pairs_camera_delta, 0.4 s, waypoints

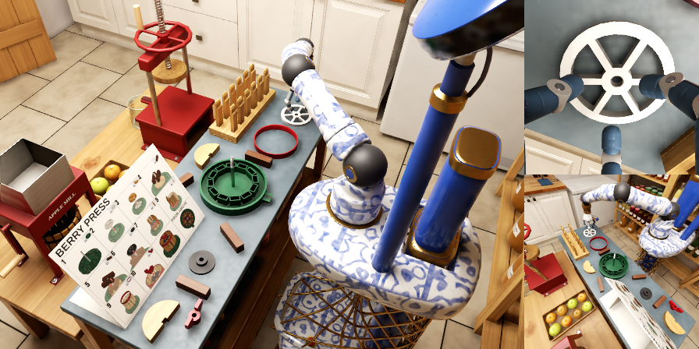R 144 -274 1743, 0 66 75, -90 -32 28, 51, tips 0 -34 147, 29 17 147, -29 17 146. Base. Camera 1164, 1 -67 -74

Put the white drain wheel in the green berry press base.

position x=-6 y=+19 z=+26 rotation rx=-0.4 ry=-0.4 rz=+0.3 grip=-11 thumb thumb_x=+0 thumb_y=+8 thumb_z=+0 index index_x=-7 index_y=-4 index_z=+0 middle middle_x=+7 middle_y=-4 middle_z=+0 | base forward=+0 left=+0 turn_left=+0.0
